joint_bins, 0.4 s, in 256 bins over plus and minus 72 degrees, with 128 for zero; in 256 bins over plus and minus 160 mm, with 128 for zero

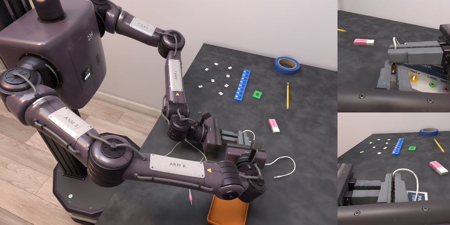R joints 79 25 -100 42 -13 74 -118, 667 -58 71, -6 98 -21, 100 6 0, 4. L joints 72 5 -106 77 24 -83 -95, 658 -57 45, 96 18 -23, 19 -98 0, 8. Torso joints 554. Camera 546 -588 706, -16 66 -73, 97 23 0

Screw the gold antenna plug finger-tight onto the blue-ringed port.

128 128 128 127 128 128 128 3 132 145 125 144 126 155 127 0 128
